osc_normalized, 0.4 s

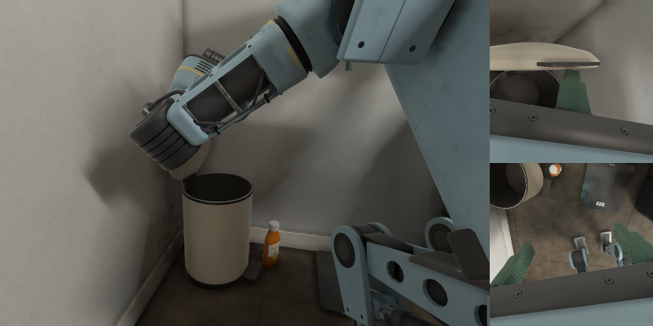R 491 88 755, 0 0 -100, 0 -100 0, 110. L 656 424 591, 70 13 -70, 55 -73 41, 0. Camera -207 456 729, 92 -19 -34, -19 -98 5

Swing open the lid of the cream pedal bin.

[0.000, 0.000, 0.000, 0.000, 0.000, 0.000, -1.00, 0.122, 0.177, 0.023, 0.028, -0.015, -0.001, 0.99]
